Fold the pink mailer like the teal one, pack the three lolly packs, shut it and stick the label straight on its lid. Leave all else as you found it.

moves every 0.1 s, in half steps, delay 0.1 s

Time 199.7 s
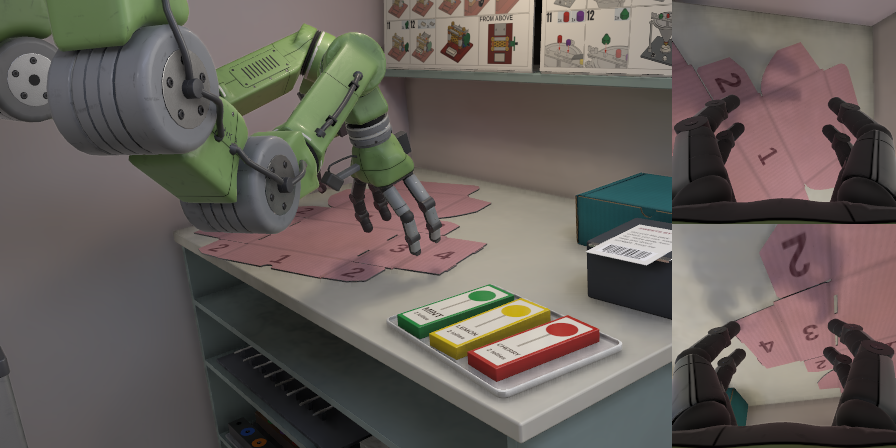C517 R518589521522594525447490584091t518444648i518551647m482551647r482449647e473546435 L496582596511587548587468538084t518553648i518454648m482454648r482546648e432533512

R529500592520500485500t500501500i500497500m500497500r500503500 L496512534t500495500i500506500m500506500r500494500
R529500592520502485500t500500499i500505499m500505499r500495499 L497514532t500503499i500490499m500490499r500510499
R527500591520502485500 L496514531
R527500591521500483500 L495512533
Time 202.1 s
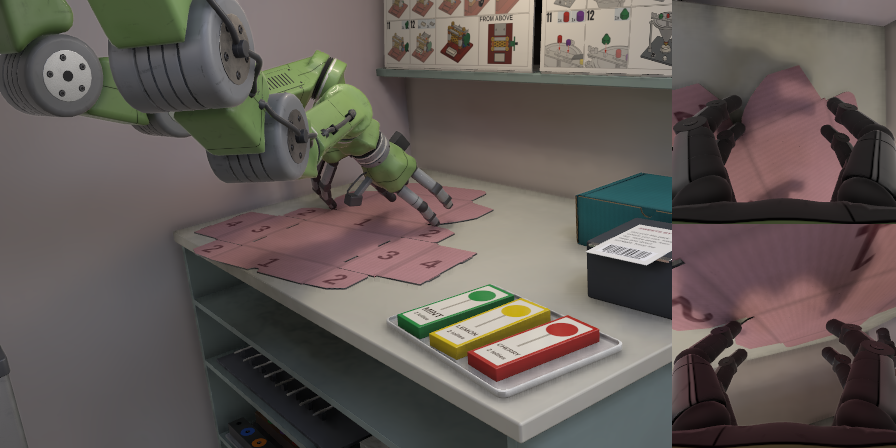C517 R526592560546571553443477579094t519445647i518555647m482555647r482445647e475542454 L500592602511587549587468538095t518556647i518445646m482443647r482555646e437534518

R482502449 L506502470m500498499
R481502450 L506502470
R478500451 L503500471m500498499
R479498456t500499500 L504498473m500499500
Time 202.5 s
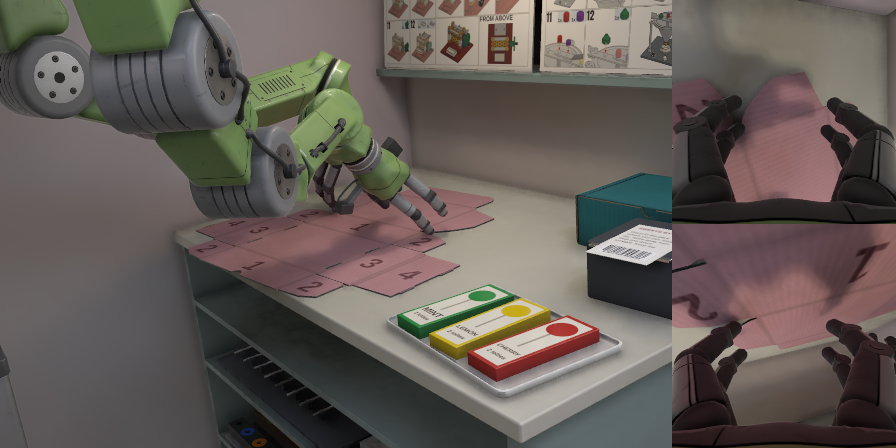C517 R522592550546571553443477579094t519445647i518555647m482555647r482445647e471548444 L501592597511587549587468538095t518556647i518445646m482444646r482555646e436535515

R488484472 L504484483
R500472486499500502500t499496500i500503500m500503500r500497500 L500470490t500497500i500503500m500503500r500497500
R504476481492498512500t500492500i500508500m500508500r500492500 L480478469497498498500t500491500i500509500m500510500r500491500
R498492467484496523500t500487500i500513500m500513500r500487500 L461498440493498495500t500488499i500512497m500512500r500488497
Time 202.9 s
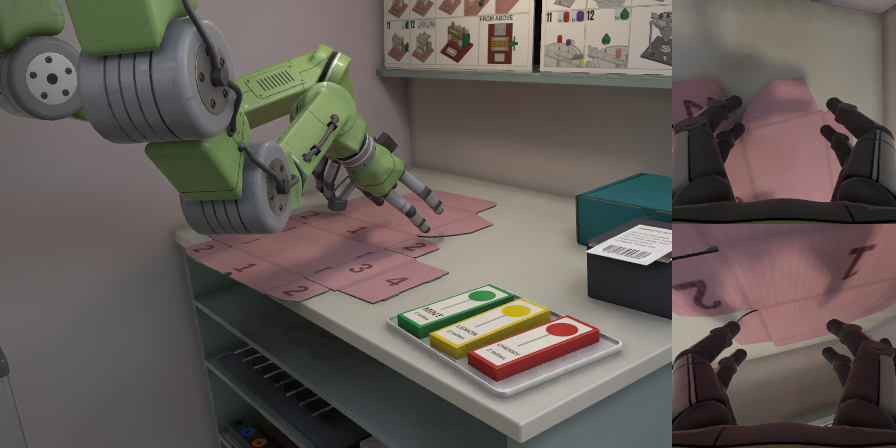C517 R521589546541576551444477579106t519438647i518560647m482560647r482440647e471549440 L499589592512587547586467539083t518550647i518451646m482449646r482550646e434535512

R496494461480494530500t500485500i500516500m500516500r500484500 L451506423492496494500i500512494m500513496r500488494
R495494458480494530500t500490500 L449506419489496495500t500495498i500513488m500513491r500487488
R495496458480494530500m500505500r500495500 L449508419489496495500t500496496i500511487m500513485r500488487
R495498458478492531500e516488511 L451508420491496496500t500495493i500504493m500505492r500496493e443502449
